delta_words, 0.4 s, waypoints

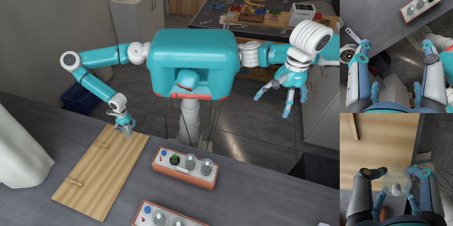R -285 879 707, 0 100 0, 89 0 46, 55, tips 0 -34 123, 34 0 123, 0 34 123, -34 0 123. L 345 465 484, 0 100 0, -99 0 12, 126, tips 0 73 123, 73 0 123, 0 -73 123, -73 0 123. Base. Camera 967, -3 73 68, 100 4 0

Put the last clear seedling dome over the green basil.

R right 70 up 37 near 52 tipaway 0 close 15t500505499i494500498m500493498r506500498 L down 1 tipaway 0 B501500500
